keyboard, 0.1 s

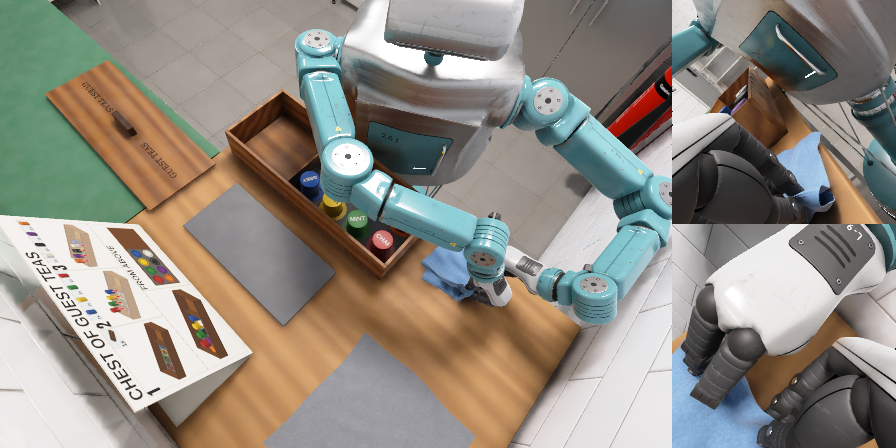R 331 810 230, -18 97 17, 72 25 -65, 0, tips 17 37 124, 22 51 126, 8 50 124. L 381 809 285, -18 97 17, 71 24 -66, 0, tips 13 -38 126, 21 -51 125, 3 -50 126. Base. Camera 844, 3 90 43, 100 -3 0

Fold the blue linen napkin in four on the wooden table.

R> d1 f1 s2 L> d2 f2 s2
